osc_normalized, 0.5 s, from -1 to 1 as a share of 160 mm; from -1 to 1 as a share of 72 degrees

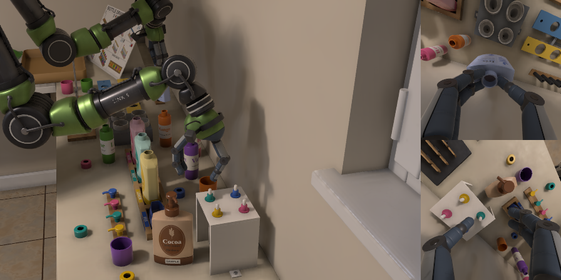R 526 -347 230, -14 -2 -99, -82 56 11, 59, tips 0 -39 145, 12 38 146, -12 38 147. L 567 364 258, 9 0 -100, -22 98 -1, 18, tips 0 17 145, 12 -18 146, -12 -16 147. Base. Camera 281 -1305 812, 25 86 -45, 96 -27 0

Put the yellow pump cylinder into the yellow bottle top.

[0.147, -0.286, -0.178, 0.044, -0.020, -0.086, 0.06, 0.000, 0.000, 0.000, 0.000, 0.000, 0.000, 0.000, 0.000, 0.000, -0.181, -0.851, 0.106, -0.182, -0.414, 0.257, 0.95, 0.000, 0.000, 0.000, 0.000, 0.000, 0.000, 0.000, 0.000, 0.000, 0.000, 0.000, 0.000]
